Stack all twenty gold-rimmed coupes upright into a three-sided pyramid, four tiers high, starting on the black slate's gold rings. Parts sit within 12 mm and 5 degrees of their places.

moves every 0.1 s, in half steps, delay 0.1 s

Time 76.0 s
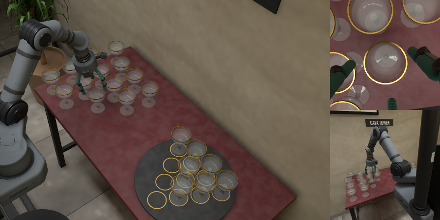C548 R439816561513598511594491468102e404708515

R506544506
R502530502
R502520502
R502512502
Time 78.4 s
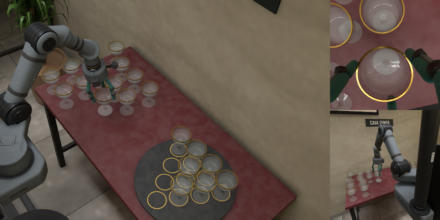C548 R454811544515598511590491457090e410702504

R567498408498532500500
R567498408498532500500
R567498408498532500500
R567500409500532500500
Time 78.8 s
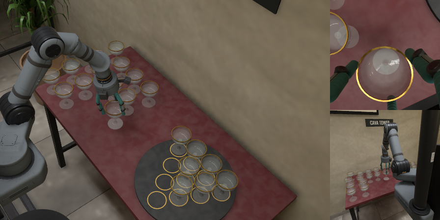C548 R468811524516598506577491437090e417700496

R567500409500532500500
R567498409498532498500
R567498409498532498500
R567500409500532500500
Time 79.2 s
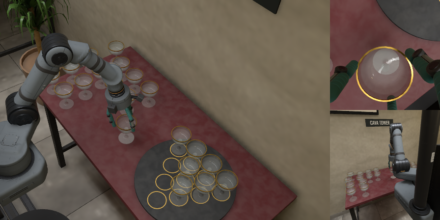C548 R484811502517598502557491419090e429701486

R567500408500532500500
R567500408500532498500
R567498409500532498500
R569500411498530498500
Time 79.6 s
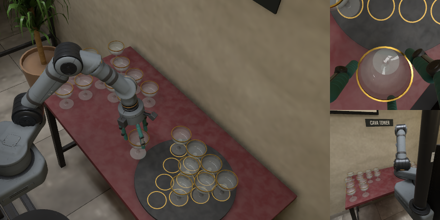C548 R496811484517599498539492408090e437703480

R571504413498528500500
R571510423500524500500
R570514435500514498500
R558518454500506496500
